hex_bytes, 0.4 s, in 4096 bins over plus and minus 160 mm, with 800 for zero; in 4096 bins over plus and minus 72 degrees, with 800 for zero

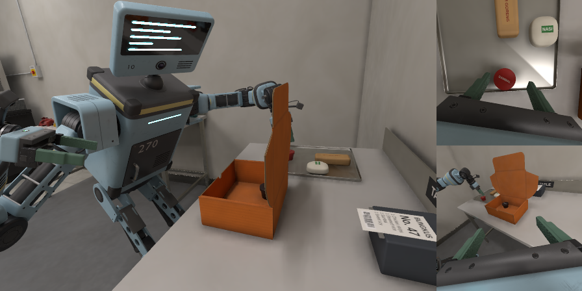R -295 134 457, 90 34 27, 30 -4 -95, 110. L 271 293 918, 22 96 -17, -61 0 -79, 78. Base. Camera 376, -2 30 95, 100 8 0

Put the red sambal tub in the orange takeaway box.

8008008008008008000007E37BD8207FB7F68054A0800800800
